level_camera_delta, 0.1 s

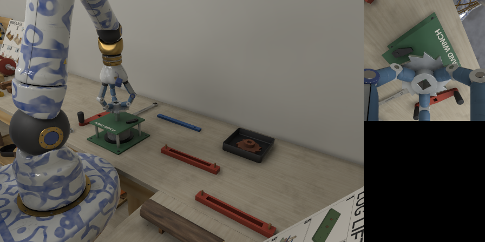R -212 389 858, 1 100 0, -99 1 13, 32, tips 0 -24 132, 21 12 132, -21 12 131. Base. Camera 517, 1 46 89, 100 -3 0

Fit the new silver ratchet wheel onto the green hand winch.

R500505500500500500485t500512493i484491489m516491489 B500500500
